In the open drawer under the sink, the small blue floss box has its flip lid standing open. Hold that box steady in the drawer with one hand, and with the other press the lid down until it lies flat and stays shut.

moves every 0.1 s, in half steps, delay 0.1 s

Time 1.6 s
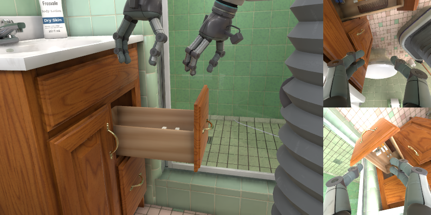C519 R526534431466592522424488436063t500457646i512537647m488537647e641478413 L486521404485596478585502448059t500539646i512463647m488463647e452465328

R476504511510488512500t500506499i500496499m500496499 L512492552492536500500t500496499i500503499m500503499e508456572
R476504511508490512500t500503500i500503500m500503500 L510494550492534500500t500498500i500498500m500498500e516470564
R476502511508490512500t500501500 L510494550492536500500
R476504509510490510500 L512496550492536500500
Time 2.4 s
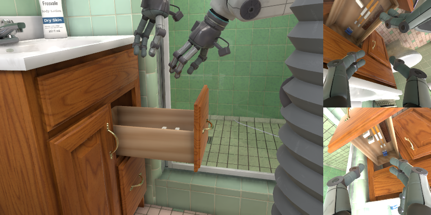C519 R513536437448581527439487422058t500462645i512537646m488537646e638479412 L490520428471593477543491410055t500536645i512465646m488465646e462454357

R472500511510490508500 L508498550492538500500
R472500509510490508500 L508498550494536500500
R470500509508490508500 L508500548494536500500
R470500509508490508500 L508498548494536500500
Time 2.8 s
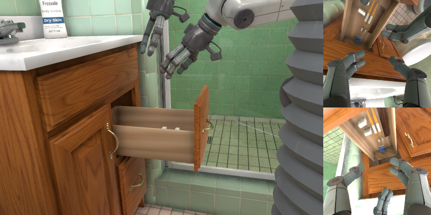C519 R507537439442577528445489417058t500462645i512537646m488537646e636479412 L491520438465592480520486403055t500536645i512465646m488465646e468452363

R468500509508490508500 L506500548492536498500e539482539
R466498509508490508500 L506500550492536498500e541480539
R466498509508490508500 L506502550492538500500
R468498509508490508500 L506504548494536500500
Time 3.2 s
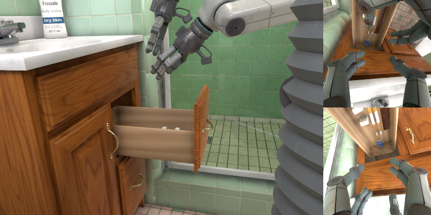C519 R499537442435571528453492412058t500462645i512537646m488537646e630479411 L492521451460591484489479403055t500536645i512465646m488465646e478447373

R466496509508490508500 L506502548494536498500
R464496509508490506500 L506502548492536498500
R464498509508490506500 L504504548492536498500
R464498509506490506500 L504504548494538498500
